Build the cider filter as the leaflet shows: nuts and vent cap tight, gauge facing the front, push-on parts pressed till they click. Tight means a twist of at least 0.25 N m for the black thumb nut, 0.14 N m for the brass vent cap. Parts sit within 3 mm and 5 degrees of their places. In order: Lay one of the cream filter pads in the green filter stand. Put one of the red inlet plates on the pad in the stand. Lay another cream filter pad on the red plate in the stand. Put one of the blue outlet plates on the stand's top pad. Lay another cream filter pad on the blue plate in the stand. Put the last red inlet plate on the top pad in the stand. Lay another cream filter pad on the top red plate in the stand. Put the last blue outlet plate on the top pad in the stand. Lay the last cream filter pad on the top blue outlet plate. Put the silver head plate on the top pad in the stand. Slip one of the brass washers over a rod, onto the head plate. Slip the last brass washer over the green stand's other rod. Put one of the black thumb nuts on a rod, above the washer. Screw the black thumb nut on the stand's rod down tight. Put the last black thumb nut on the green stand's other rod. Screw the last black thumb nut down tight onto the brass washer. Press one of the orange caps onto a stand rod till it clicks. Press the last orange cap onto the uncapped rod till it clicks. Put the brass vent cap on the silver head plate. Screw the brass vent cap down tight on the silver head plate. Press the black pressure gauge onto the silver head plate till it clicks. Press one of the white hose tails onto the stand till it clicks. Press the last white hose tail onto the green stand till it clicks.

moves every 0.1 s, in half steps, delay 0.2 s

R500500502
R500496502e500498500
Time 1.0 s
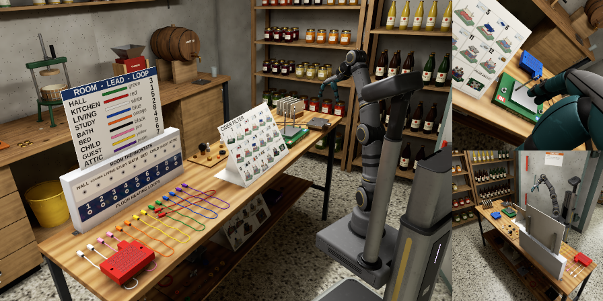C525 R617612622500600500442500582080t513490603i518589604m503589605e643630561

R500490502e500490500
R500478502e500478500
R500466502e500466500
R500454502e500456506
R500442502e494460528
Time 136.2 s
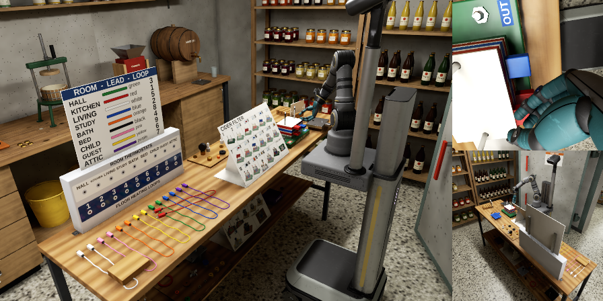C525 R605661700405532495532594486019t512524605i518555606m503555605e636575640

R470424502544436490500t500481500i500519500m500518500
R456424508548432491500t500481500i500518500m500518500
R446430513550432489500t500481498i500518498m500518500
R434440521550432489500t500482494i500517494m500518496
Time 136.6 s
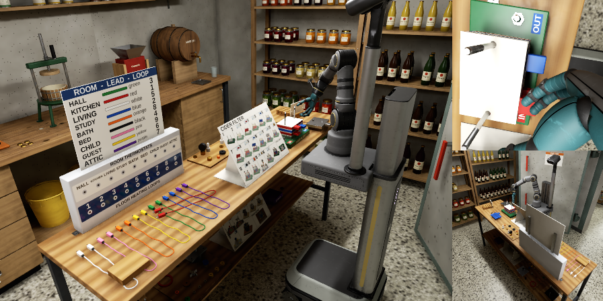C525 R601649700413541472536591522064t512501605i518579606m503578606e635573634

R424450529550432489500t500483492i500516491m500518492
R416466539548432491500t500484491i500514491m500515491
R411480549548432491500t498489493i500510492m500511493
R407498559550432491500t500494496
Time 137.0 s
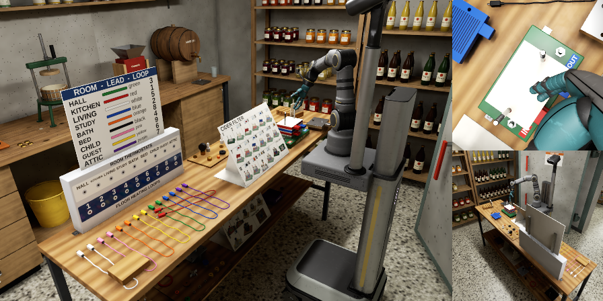C525 R589641703432558455525576560080t512480598i518598599m503599599e632573633

R403514565550432491500i500503498
R403534573550432491500
R403548579550432491500
R407564585550432491500
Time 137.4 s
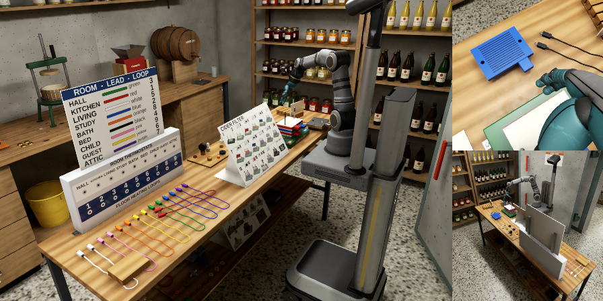C525 R574642713456575450498555584080t512475594i518604594m503605595e627576643

R411576589550434491500
R419588589550434491500
R425596587552434491500
R435600581552432491500
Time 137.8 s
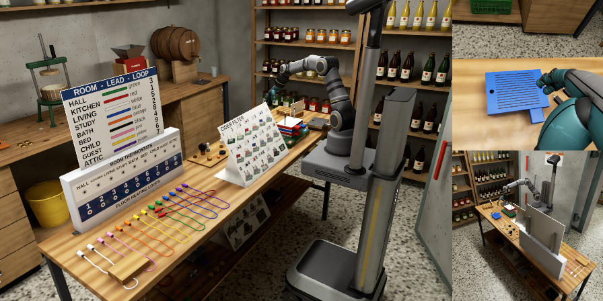C525 R559654728479590461465530589080t512474594i518604594m503605595e619587658

R443600573552434491500
R455594562548438491500
R465584548544444492500
R478566534534456494500
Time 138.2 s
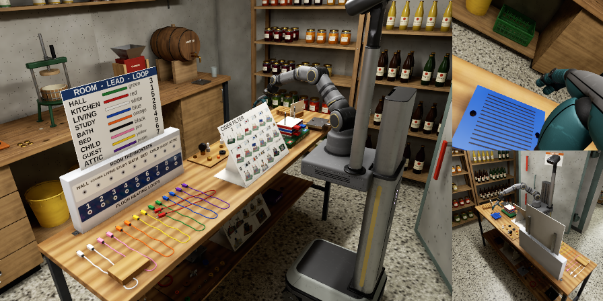C525 R550669740494598481436511576080t512474594i518604594m503605595e614598667

R488546520524470496500
R496526510
R500512504506494500500
R500502502502498500500
